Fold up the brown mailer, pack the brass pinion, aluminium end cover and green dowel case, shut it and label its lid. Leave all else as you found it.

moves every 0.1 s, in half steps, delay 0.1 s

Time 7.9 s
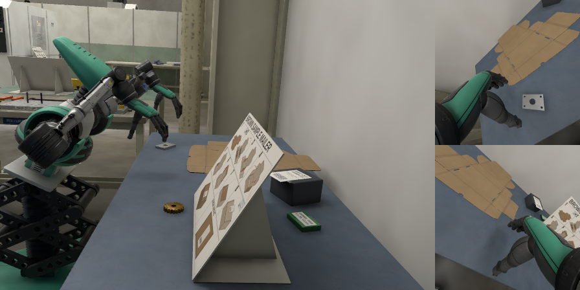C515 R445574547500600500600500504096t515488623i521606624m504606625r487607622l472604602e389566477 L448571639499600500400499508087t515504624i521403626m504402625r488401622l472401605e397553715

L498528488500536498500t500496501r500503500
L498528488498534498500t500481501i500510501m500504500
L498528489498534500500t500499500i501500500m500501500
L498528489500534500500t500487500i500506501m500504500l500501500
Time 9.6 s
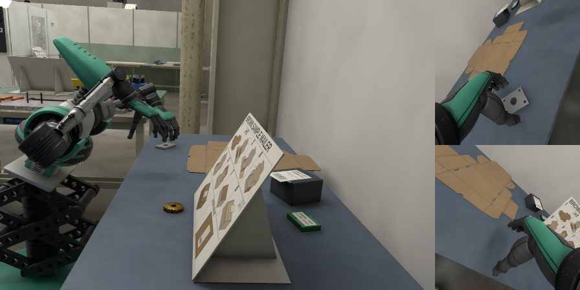C515 R445574547500600500600500504096t515488623i521606624m504606625r487607622l472604602e389566477 L446596632502600499416503554078t515499624i521407625m504406625r488406622l472405607e390568722

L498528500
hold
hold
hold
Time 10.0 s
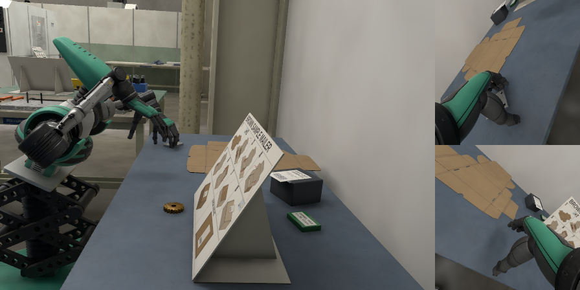C515 R445574547500600500600500504096t515488623i521606624m504606625r487607622l472604602e389566477 L446601632503600498416504554078t515499624i521407625m504406625r488406622l472405607e389569723

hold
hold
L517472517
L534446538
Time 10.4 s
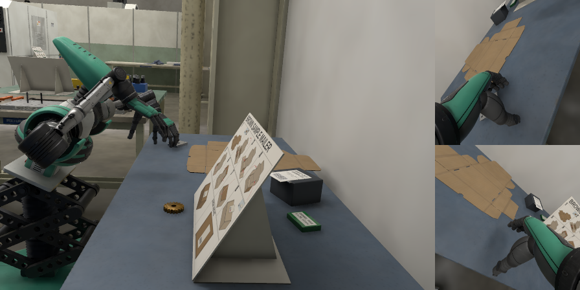C515 R445574547500600500600500504096t515488623i521606624m504606625r487607622l472604602e389566477 L446601632503600498416504554078t515499624i521407625m504406625r488406622l472405607e389569723

L553444560
L558466566
L542484550
L519494521
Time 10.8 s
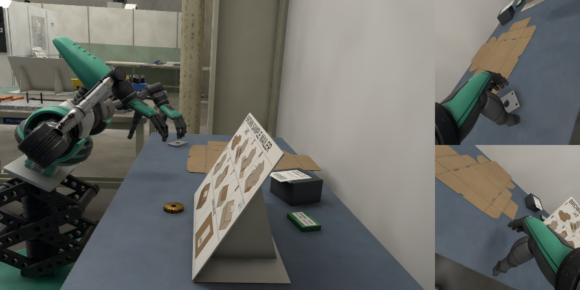C515 R444574547500600500600500504096t515488623i521606624m504606625r487607622l472604602e389566477 L455592642503600498416504554078t515499624i521407625m504406625r488406622l472405607e387569723

hold
hold
hold
L506520503
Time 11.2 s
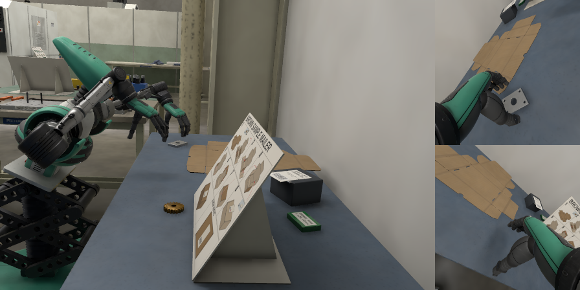C515 R445574547500600500600500504096t515488623i521606624m504606625r487607622l472604602e389566477 L457592644503600498416504554078t515499624i521407625m504406625r488406622l472405607e387569724

L511538506500502500500
L509550506
L504542503500502500500
L500526500
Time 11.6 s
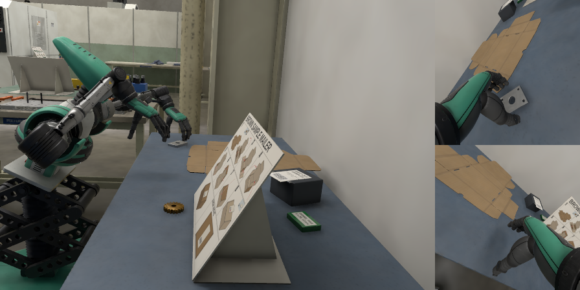C515 R445574547500600500600500504096t515488623i521606624m504606625r487607622l472604602e389566477 L459598645503600498416503555078t515499624i521407625m504406625r488406622l472405607e386571724

hold
hold
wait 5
L498500500
L498504500
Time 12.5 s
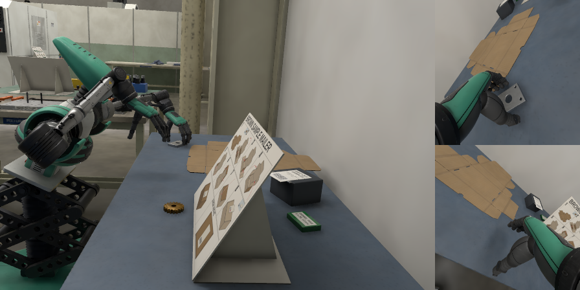C515 R445574547500600500600500504096t515488623i521606624m504606625r487607622l472604602e389566477 L459601645503600498417503555078t515499624i521407625m504406625r488406622l472405607e386572724

L500508500
L500510500
L500510500
L498510500
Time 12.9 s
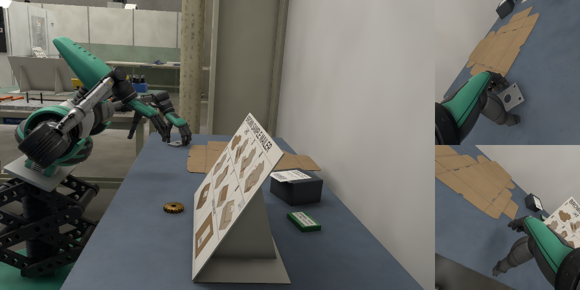C515 R445574547500600500600500504096t515488623i521606624m504606625r487607622l472604602e389566477 L459603645503600498417504555078t515499624i521407625m504406625r488406622l472405607e386572724

L500500500
hold
L500498502
hold
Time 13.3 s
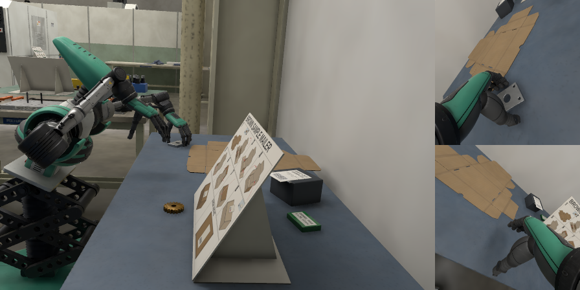C515 R445574547500600500600500504096t515488623i521606624m504606625r487607622l472604602e389566477 L459603645502600498417503555078t515500624i521407625m504406625r488406622l472405607e386572724

hold
hold
Lt500498500i500502500m500501500r500501500l500503502
Lt500492500i500508500m500507500r500507500l501514502
Lt500487500i500513500m500512500r500512500l501518502
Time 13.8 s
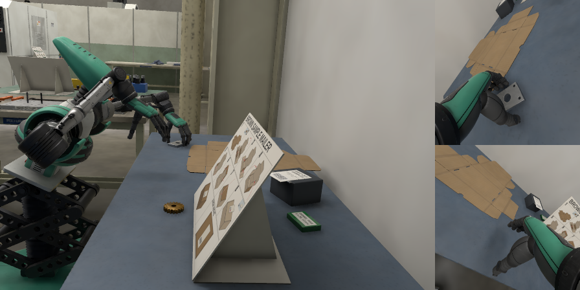C515 R445574547500600500600500504096t515488623i521606624m504606625r487607622l472604602e389566477 L459603645503600498417503555078t515499624i521407625m504407625r488406622l472406607e385572724

Lt500487500i500513500m500512500r500512500
Lt500488500i500512500m500512500r500512500l500510500
Lt500490500i500497500m500512500r500512500l500505500
Lt500501500i500501500m500502500r500506500l500499500
